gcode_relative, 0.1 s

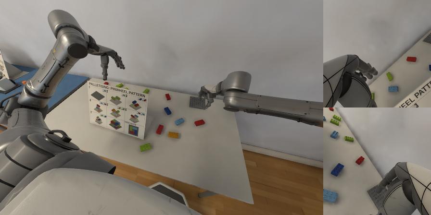R 625 -13 213, 1 0 -100, 77 63 1, 30, tips 13 18 134, 17 83 136, 7 47 80, -11 43 71. L 493 453 369, 0 1 -100, -100 0 0, 104, tips 9 10 133, 25 -112 135, 7 -113 135, -11 -113 131. Base. Camera 125 25 664, 61 27 -75, 40 -91 -1

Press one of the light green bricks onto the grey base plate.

T1 G91 G1 X0.7 Y0.9 Z-0.4
T2 G91 G1 X0.7 Y1.0 Z-0.7
M100 (base) 7.7 17.6 2.4
